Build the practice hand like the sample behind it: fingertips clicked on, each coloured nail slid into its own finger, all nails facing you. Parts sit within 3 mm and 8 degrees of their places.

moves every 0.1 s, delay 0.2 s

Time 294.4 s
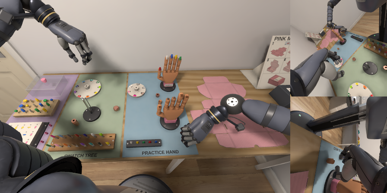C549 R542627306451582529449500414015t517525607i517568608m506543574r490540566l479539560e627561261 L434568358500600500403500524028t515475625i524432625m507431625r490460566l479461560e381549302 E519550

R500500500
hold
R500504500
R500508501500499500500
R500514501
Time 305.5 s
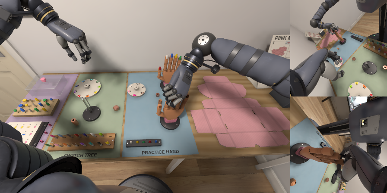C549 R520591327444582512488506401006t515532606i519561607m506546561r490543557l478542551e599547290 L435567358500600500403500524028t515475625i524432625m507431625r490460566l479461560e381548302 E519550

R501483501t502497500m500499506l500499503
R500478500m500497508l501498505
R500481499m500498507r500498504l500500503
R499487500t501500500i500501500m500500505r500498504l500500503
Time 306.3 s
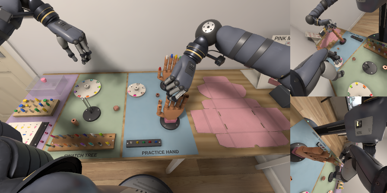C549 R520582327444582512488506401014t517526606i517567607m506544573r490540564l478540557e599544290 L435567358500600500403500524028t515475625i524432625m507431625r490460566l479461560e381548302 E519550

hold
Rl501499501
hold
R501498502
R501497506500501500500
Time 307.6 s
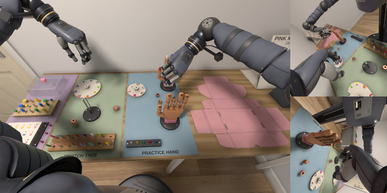C549 R522586351448582525460502409016t517525606i517569607m506543574r490540566l479539559e590545294 L434568358500600500403500524028t515475625i524432625m507431625r490460566l479461560e381548302 E519550

R496520503500508500500
R496525502500508500500
R495539502500508501500e504518498
R495551502499508501500e501523498
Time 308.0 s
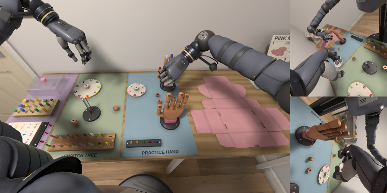C549 R520596355452582531447501415016t517525606i517569607m506543574r490540566l479539559e590550295 L434567358500600500403500524028t515475625i524432625m507431625r490460566l479461560e381548302 E519550

R497555501499506500500
R499551500
R499536500
R500520500
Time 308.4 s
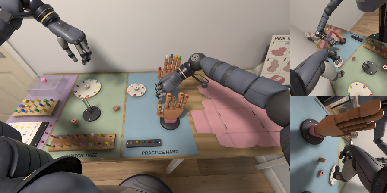C549 R519617356455582535439500421016t517525606i517569607m506543574r490540566l479539559e591561294 L434568358500600500403500524028t515475625i524432625m507431625r490460566l479461560e381548302 E519550

R500509500
R500505499
R500502500
hold
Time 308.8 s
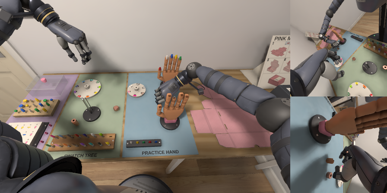C549 R519626356455582535439500421016t517525606i517569607m506543574r490540566l479539559e588568294 L434568358500600500403500524028t515475625i524432625m507431625r490460566l479461560e381548302 E519550

R500500500
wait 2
R500504500501501500500
R500508500501502500500e502501499
R500514500500503500500e500504499
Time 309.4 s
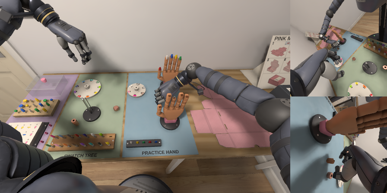C549 R519626356455582535439500421016t517525606i517569607m506543574r490540566l479539559e588568294 L434568358500600500403500524028t515475625i524432625m507431625r490460566l479461560e381548302 E519550

R500518500t500501500e497508499
R500516500t500503499i500498499m500500499r500501499l500500499
R500510500t500502500i500498500m500501500r500501500l500500501
R501505500t500502500i500498500m500500499r500500499l500500499
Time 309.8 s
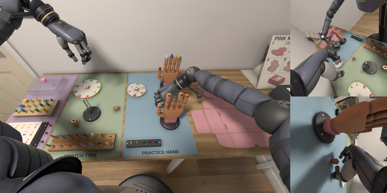C549 R519632356456582537436500423015t517525606i517569607m506543574r490540566l479539559e588570293 L434567358500600500403500524028t515475625i524432625m507431625r490460566l479461560e381548302 E519550

Rt500502500i500498500m500500497r500500497l500500498
R500501499500501500500t500500499i500499500m500500501r499500500l501500500
R500500500t500502500i500497500r500500501l500500501
Rt500503501i500496501r500500502
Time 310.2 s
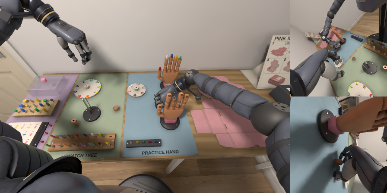C549 R519635356456582537436500423011t517528606i517566607m506543572r490540564l479539558e587572293 L435568358500600500403500524028t515475625i524432625m507431625r490460566l479461560e381548302 E519550

Rt500504501i500496501
Rt501500500i500500499
Rt500501498i500499498m500500499r500500499l500500499
Rm500500497r500500497l501500497
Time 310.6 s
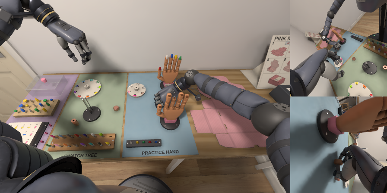C549 R519635356456582537436500423008t517530607i518563608m506544574r490540566l479539559e588572293 L434568358500600500403500524028t515475625i524432625m507431625r490460566l479461560e381548302 E519550

Rt500502499i500497500
Rm500500497r500500497l501501497
Rt500502500m500500497r500500497
Rm500500497l500501498
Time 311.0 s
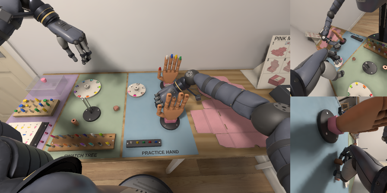C549 R519635356456582537436500423007t517530606i518562607m506544572r490540564l479539557e587572293 L434568358500600500403500524028t515475625i524432625m507431625r490460566l479461560e381548302 E519550

Rt500502500r500501498
Ri500497499
hold
hold
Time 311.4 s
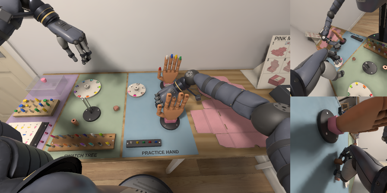C549 R519635356456582537436500423006t517532606i518561607m507544568r490540561l479540555e587572293 L434568358500600500403500524028t515475625i524432625m507431625r490460566l479461560e381548302 E519550

R500494500
R500485500
R500471499
R500460498499499499500e509477500
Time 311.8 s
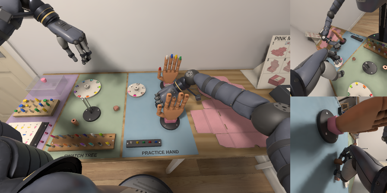C549 R519634356456582537436500423005t517532606i518561608m507544568r490541560l479540554e588571293 L434568358500600500403500524028t515475625i524432625m507431625r490460566l479461560e381548302 E519550

R501449495497496495500e503464505
R501444491494492489500e493456508
R501448488491490485500e483457511
R501457487491490485500e478464510
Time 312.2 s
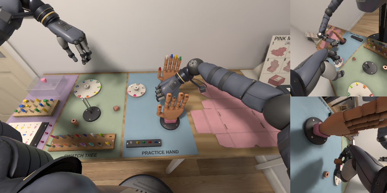C549 R519618355458584535438501422005t517532606i518561608m507544568r490541560l479540554e590561294 L434568358500600500403500524028t515475625i524432625m507431625r490460566l479461560e380548302 E519550

R501470490493492488500
R501480493495494491500
R502482492495494492500
R502477489494492491500
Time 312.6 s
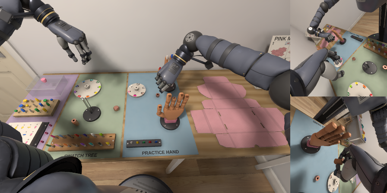C549 R520599350472594520450503414005t517532606i518561608m507544568r490541560l479540554e583546297 L435568358500600500403500524028t515475625i524432625m507431625r490460566l479461560e381548302 E519550

R502469483494487492500e484480502
R504465477494483495500e491478499
R507472474497481504500
R509483474500481514500
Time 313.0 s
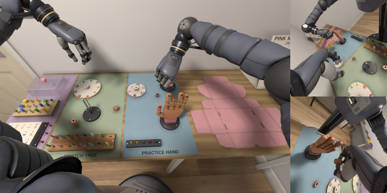C549 R521589344482598509462502407005t517532606i518561608m507544568r490541560l479540554e577539299 L434568358500600500403500524028t515475625i524432625m507431625r490460566l479461560e381548302 E519550

R512494475502482522500
R511500477503484525500e539517486
R508503482503487522500t501502499e530516488
R504504487502491516500t501503499i501496499m500500499
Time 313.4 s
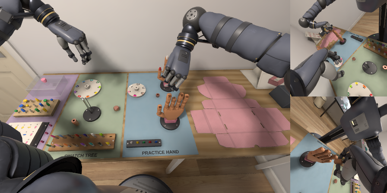C549 R524580333465594502490498401005t517532606i518561608m507544568r490541560l479540554e586538295 L435568358500600500403500524028t515475625i524432625m507431625r490460566l479461560e381548302 E519550

R501506493500495508500i500497499
R501507498t500502499
R500506500
R500504500500500500500
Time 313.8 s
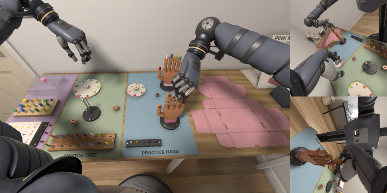C549 R526582327443582497505500400005t518532606i518561608m507544567r490541560l479540554e596544292 L434567358500600500403500524028t515475625i524432625m507431625r490460566l479461560e381548302 E519550

Rm500500501
hold
hold
hold
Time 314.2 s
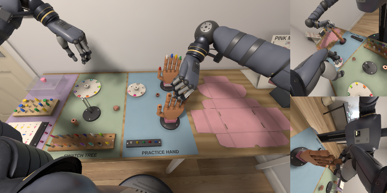C549 R526583327443582497505500400005t518532606i518561608m507544568r490541560l479540554e596545292 L435567358500600500403500524028t515475625i524432625m507431625r490460566l479461560e381548302 E519550

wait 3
R500502500500505501500
R500505500500509501500
R501506500500508500500
R501505500500505500500
R500505500
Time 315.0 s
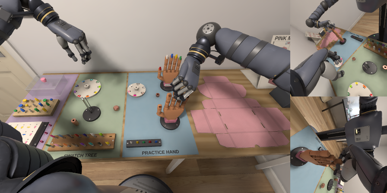C549 R526584327442582502496500400005t518532606i518561608m507544568r490541560l479540554e599546290 L434567358500600500403500524028t515475625i524432625m507431625r490460566l479461560e381548302 E519550

R500505500
R500504500
hold
hold
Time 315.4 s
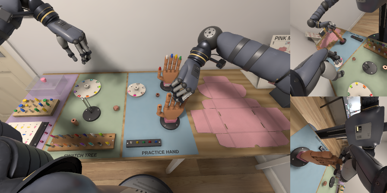C549 R526586327442582504493500400005t518532606i518561608m507544568r490541560l479540554e600547290 L435567358500600500403500524028t515475625i524432625m507431625r490460566l479461560e381548302 E519550

R500503500t500502500i501495498r499500501l500500501
R500504500t501507497i502491495r499500500
R500507500t502513494i503486491m500500499r500501499l500500499
R501509500t503518491i504482489m500500497r500501498l500501498e501500499
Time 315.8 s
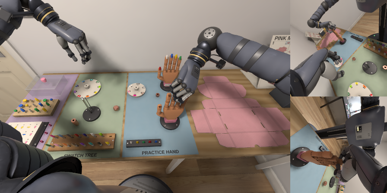C549 R526587327442582504493500400005t517532606i518561607m507544568r490541561l479540555e599547290 L435567358500600500403500524028t515475625i524432625m507431625r490460566l479461560e381548302 E519550

R501511500500500500500r500501497
R501512500m500500497l500501498
R501512501m500501498r500501498
R501511501m500501498r500501498l500500498
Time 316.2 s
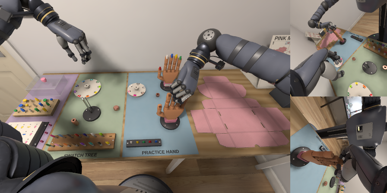C549 R526588327442581504493501400003t516533605i518560606m507544565r490542559l478541553e600547290 L435567358500600500403500524028t515475625i524432625m507431625r490460566l479461560e381548302 E519550

Ri503484491
hold
hold
R501508501t504513494i502486494
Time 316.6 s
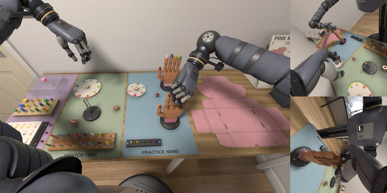C549 R526589327442581504493501400004t515534605i518560606m507545563r490543556l478541551e600548290 L435567358500600500403500524028t515475625i524432625m507431625r490460566l479461560e381548303 E519550

R501506500t503508497i501491497
R501505500t501503499i500496499
R502504500t499499500i498500499
R501503500t500497500i499501499
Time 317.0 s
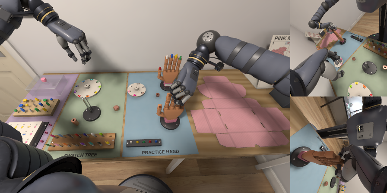C549 R526589327442582504493500400004t515534604i521561607m507545563r490543556l478541551e600548290 L435567358500600500403500524028t515475625i524432625m507431625r490460566l479461560e381548302 E519550

R500501500t500496502i499502499
R500497500t500495501i499503500
R500492500t500496500i500503500
R500484500t500498499m500500501r500500501
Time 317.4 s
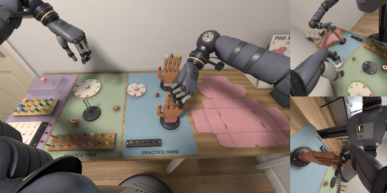C549 R526589327442582504493500400007t514531605i519563607m507545562r490543556l478541551e600548290 L435567358500600500403500524028t515475625i524432625m507431625r490460566l479461560e381548302 E519550

R500478499t501499500i499502500m500499505r500500503l500499501
R500480499t502499501m500498507r500499504l501498505e500488499
R500488499t502499501m500498508r500498507l501499504
R500495500t502499501i499501501m500500506
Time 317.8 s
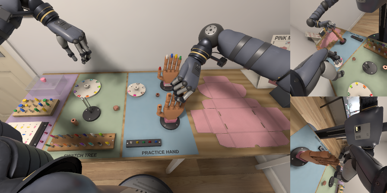C549 R526583327442582504493500400012t514528605i519566607m507545564r490543557l478541551e599545289 L434567358500600500403500524028t515475625i524432625m507431625r490460566l479461560e381548302 E519550

R500498500r500500503l500500502
Rm500501502r500500502
Rl500500502
Rl500500502
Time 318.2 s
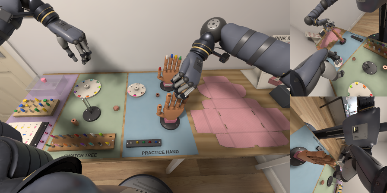C549 R526580327442582504493500400014t517527606i517567608m507543573r490541564l479540555e599543289 L434567358500600500403500524028t515475625i524432625m507431625r490460566l479461560e381548302 E519550

Rr500499501
Rm500500501l500500502
Lt500504500i500494501m499504498
Rl501500501 Lt500515501i498482502m498517486
Lt500528500i494471500m499524469
Lt500532498i493470497m501519458
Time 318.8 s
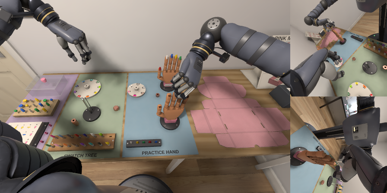C549 R526580327442582504493500400014t517526606i517567608m507544574r490540566l478540559e599543289 L434567358500600500403500524031t515477625i524428626m506434624r490460566l479461560e381548302 E519550

Rl500499500 Lt500523497i493480496m501508466
Lm501502483
Lt500504499m500501494
Lm500500497
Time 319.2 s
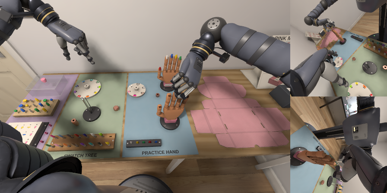C549 R526580327442582504493500400014t517526606i517567608m507544574r490540566l479539559e599543289 L434567358500600500403500524069t515510624i516395624m506457579r490460566l479461560e381548302 E519550

hold
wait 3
R500494500 L505503495501502499500t500496501i500508502
R502489500 L511506490503505498500t500491501i500511502
R507487497500504499500 L518510483506509496500t500489501
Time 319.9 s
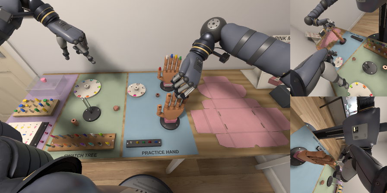C549 R526580327442582504493500400014t517526606i517567608m507544574r490540566l479539559e599543289 L434567358500600500403500524072t515512623i515394623m506457575r490460566l479461560e381548302 E519550

R515488494499508498500 L523513479508512495500t500491500i500509499
R529490488497515496500e530490476 L526515477508513495500t500491498i500510493
R543492483496522494500e542490463 L526515477508513495500t500493496i500507494
R552494480495528492500e546491453 L526515476508513495500t500490490i500506491
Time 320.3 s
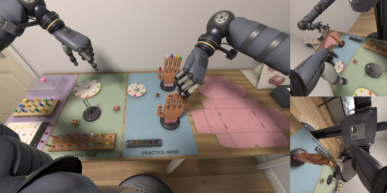C549 R529575326444583507488500401014t517526606i517567608m507544574r490540566l479539559e603541287 L442572352505600508407502536054t515501624i515407625m506457575r490460566l479461560e379549298 E519550

R555495479494530491500e544492446 L526515476508513494500t501489484i501507487
R555496479494531492500e538492444 L527516476508514494500t501490486i502511489
R555496480494531492500e532495444 L528518475508515493500t499499499i500501500m500500499l500500499
R555496480493530493500e525497446 L532520472509517491500t499500500i499500500m500500498r500500499
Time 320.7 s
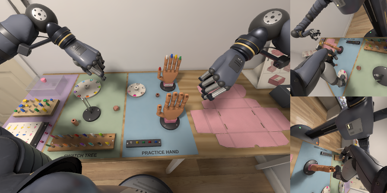C549 R550572319459589520450497413014t517526606i517567608m507544574r490540566l479539559e621537268 L454578342515597518416503554035t516488615i515419614m506457575r490460566l479461560e376550294 E519550

R556496480492530494500 L536522468509519490500t501494498i501505498m500499500r499500500l500501500
R556496481491530495500 L540525465509521489500t502490495i502509496m500500501r500500501l500500501
R556495481490530496500 L543527463509522487500i501509498m500500501r500500501
R557496482490531496500e508505457 L544528463508522485500t501491499i501508500
